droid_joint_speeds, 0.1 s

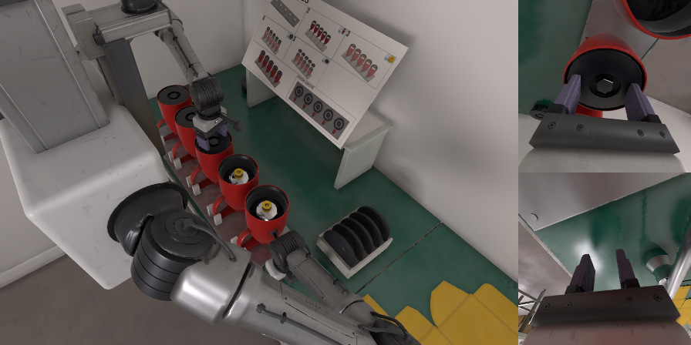R joints 58 56 -110 128 44 -68 3, 280 -240 801, 0 0 -100, 99 -15 0, 36. L joints 104 45 -129 138 75 -64 -162, 333 197 972, 0 1 -100, -96 -27 0, 71. Torso joints 392. Base. Camera 19 -471 1691, 38 50 -78, 80 -59 0

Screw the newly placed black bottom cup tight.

[0.00, -0.01, 0.00, -0.01, 0.00, 0.00, 0.00, 0.61, -0.08, 0.07, 0.11, -0.01, 0.01, -0.06, 0.85, 0.25, 0.001, 0.000, 0.000, 0.00]
